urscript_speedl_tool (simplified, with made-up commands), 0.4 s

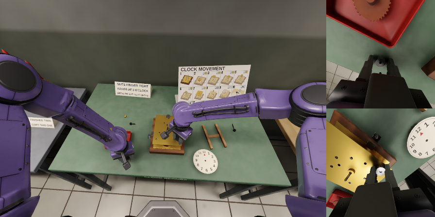R 75 602 307, 0 100 0, 73 0 -69, 23. L -183 680 243, 0 100 0, 96 0 29, 38. Base. Head 0 50. Camera 696, 0 77 64, 100 0 0

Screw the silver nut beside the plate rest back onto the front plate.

right: speedl(in_tool([0.000, 0.000, 0.000, 0.00, 0.00, 0.01]), a=5)
right: rq_move(164)
left: speedl(in_tool([0.000, 0.000, 0.000, 0.00, 0.00, 0.00]), a=5)
left: rq_move(152)
set_base([0.000, 0.000, 0.000])
set_head([0.00, 0.00])
